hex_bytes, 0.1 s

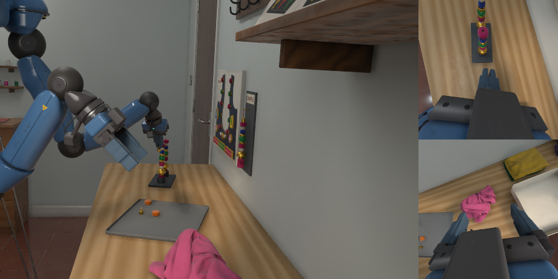R -156 199 889, 70 71 -2, -3 0 -100, 94. L -191 304 1655, 14 82 55, 97 0 -24, 3. Camera 515, 1 16 99, 100 -5 0

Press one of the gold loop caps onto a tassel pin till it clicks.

8008008008008008000009177CF83C8537FB787FEE
